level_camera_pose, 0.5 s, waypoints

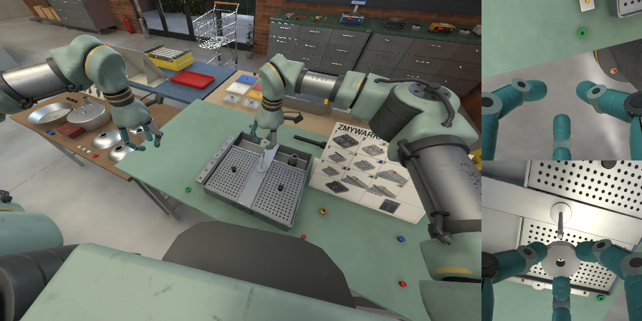R 92 422 430, 0 100 0, -66 0 -75, 31, tips 0 -24 147, 21 11 146, -20 11 146. L -300 372 375, 0 100 0, 98 0 -19, 33, tips 0 24 147, 21 -12 147, -21 -12 147. Base. Camera 661, 0 78 63, 100 0 0
R523605357500600500434500425031t500500500i500500500m500500500 L425593344500600500598500481033t500500500i500500500m500500500 B500500500

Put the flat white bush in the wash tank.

R524628358497600501434499425016t500512496i488492495m511491495 Li501500500
